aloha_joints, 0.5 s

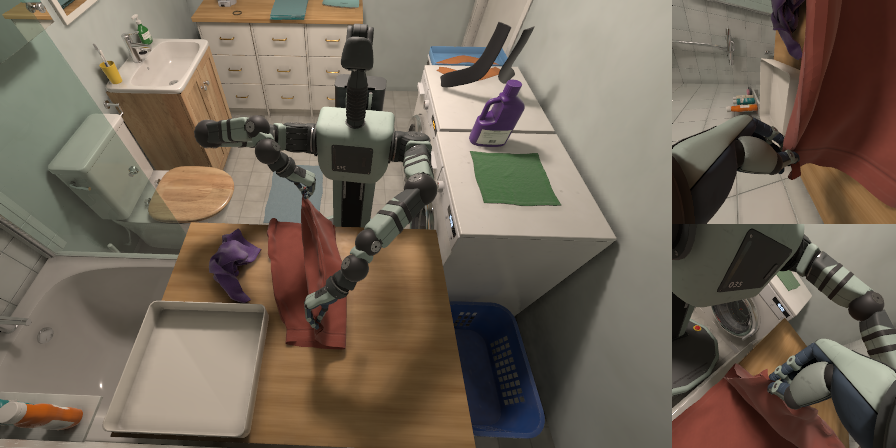R joints 122 60 104 130 65 -48 -88, 304 -131 1044, 1 -1 -100, -10 99 -1, 0, tips 12 29 103, 18 39 104, 3 38 106, -11 38 102. L joints 111 5 60 55 26 -21 -112, 693 -30 956, 56 6 -83, -11 99 0, 0, tips 15 -37 104, 17 -49 105, 3 -40 107, -10 -38 102. Torso joints 640. Base. Camera 973 63 1821, -58 -8 -81, -14 99 0
[1.935, 0.088, 1.049, 0.953, 0.447, -0.363, -1.962, 0.00, 0.015, -0.037, 0.104, 0.017, -0.049, 0.105, 0.003, -0.040, 0.107, -0.010, -0.038, 0.102, 2.134, 1.048, 1.812, 2.273, 1.142, -0.839, -1.530, 0.00, 0.012, 0.029, 0.103, 0.018, 0.039, 0.104, 0.003, 0.038, 0.106, -0.011, 0.038, 0.102, 0.640, 0.000, 0.000, 0.000]

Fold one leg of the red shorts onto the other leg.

[1.882, 0.009, 1.033, 0.875, 0.424, -0.351, -1.948, 0.00, 0.020, -0.077, 0.075, 0.017, -0.024, 0.092, 0.005, -0.025, 0.097, -0.010, -0.038, 0.102, 2.103, 1.196, 1.734, 2.306, 1.196, -0.839, -1.724, 0.00, 0.019, 0.068, 0.078, 0.014, 0.014, 0.088, 0.005, 0.025, 0.097, -0.011, 0.038, 0.102, 0.640, 0.000, 0.000, 0.000]
